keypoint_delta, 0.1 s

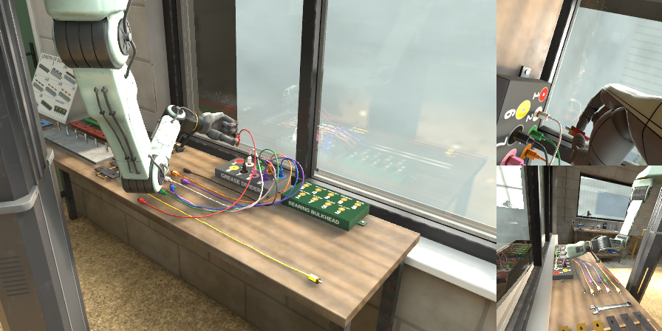R -31 599 1446, 90 42 -12, 13 1 99, 0, tips 23 42 129, 25 67 132, 8 54 76, -14 52 68. Base. Camera 742, 0 44 90, 100 0 0

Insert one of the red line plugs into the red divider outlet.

R492540519517472538509472547t503519489i503481487m500500500r500500500 B500500500
